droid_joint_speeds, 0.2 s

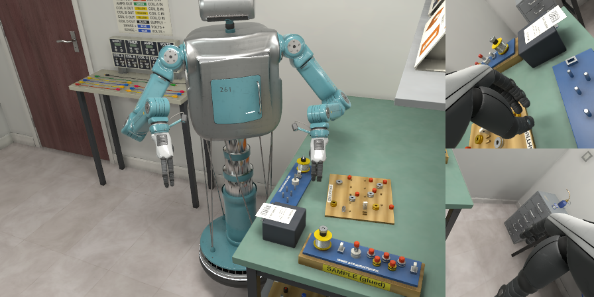R joints 31 35 -13 118 30 -96 26, 492 -283 1021, 0 0 -100, 100 0 0, 96, tips 15 -12 123, 21 106 124, 4 106 125. L joints 18 37 -25 118 26 -77 25, 458 227 914, 0 0 -100, -98 20 0, 14, tips 15 -33 124, 24 -61 125, 6 -62 125. Torso joints 370. Base. Camera 1696 -190 1778, -87 6 -49, 12 99 -7

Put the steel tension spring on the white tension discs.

[0.00, 0.00, 0.00, 0.00, 0.00, 0.00, 0.00, 0.00, 0.000, 0.000, 0.000, 0.000, 0.000, 0.000, 0.000, 0.000, 0.000, 0.51, -0.01, 0.01, -0.99, 0.51, 0.42, -0.67, 0.88, 0.001, -0.002, 0.003, 0.000, -0.005, 0.004, 0.000, 0.000, 0.003, 0.000, 0.000, 0.000, 0.00]
